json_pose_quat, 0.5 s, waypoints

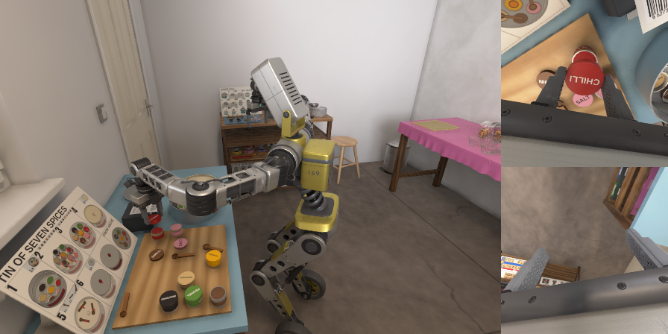R 330 -340 1077, 0 0 -100, 52 85 0, 110. L 470 416 913, 0 0 -100, -20 -98 0, 51. Base. Camera -203 1027 1508, 36 -83 -43, -92 -38 -4
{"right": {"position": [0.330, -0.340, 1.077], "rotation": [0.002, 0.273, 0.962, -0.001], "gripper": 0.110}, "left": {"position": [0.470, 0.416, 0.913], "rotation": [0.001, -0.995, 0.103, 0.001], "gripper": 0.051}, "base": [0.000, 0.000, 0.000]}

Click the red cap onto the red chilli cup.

{"left": {"position": [0.469, 0.414, 0.877], "gripper": 0.034}}
